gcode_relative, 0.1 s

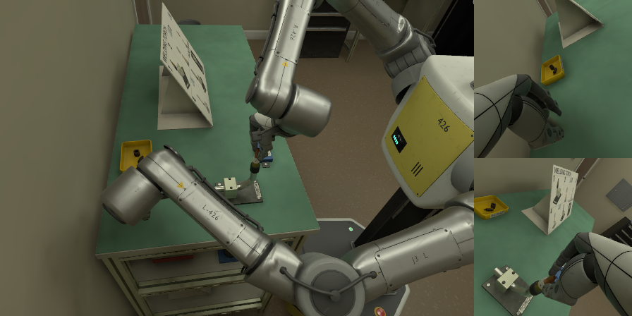R 521 -1 176, -1 1 -100, 29 -96 -1, 7, tips 16 34 134, 17 67 136, 7 47 80, -11 44 71. L 799 105 77, 0 0 -100, -42 91 0, 17, tips 16 -32 134, 26 -65 135, 7 -65 135, -11 -47 60. Base. Camera 638 488 688, -9 -67 -74, -100 5 8

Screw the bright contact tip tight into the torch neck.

T1 G91 G1 X0.2 Y-0.2 Z0.4 A0.5 B0.1 C10.9 S6.8
T2 G91 G1 X0.0 Y0.0 Z0.0 A0.0 B0.0 C0.0 S1.7
